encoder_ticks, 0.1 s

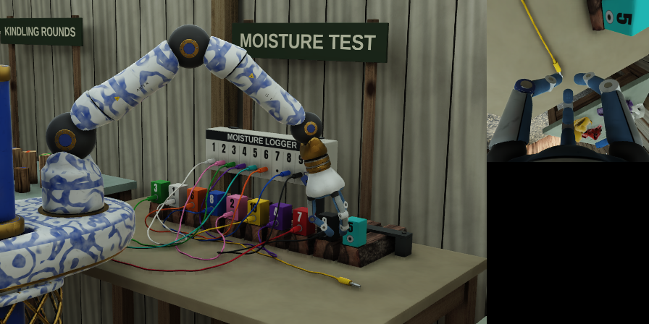R joints 51 47 6 85 -13 31 19, 478 -452 907, 19 -25 -95, 52 -79 32, 23, tips 0 -19 147, 17 10 147, -16 10 147. Torso joints 564. Base. Camera -921 -1345 1364, 75 64 -18, 65 -76 1
2623,2578,2121,3011,1903,2402,2269,23,0,-19,147,17,10,147,-16,10,147,564,0,0,2048

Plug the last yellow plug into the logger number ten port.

2642,2659,2120,2871,1938,2534,2282,23,0,-19,147,17,10,147,-16,10,147,564,0,0,2048
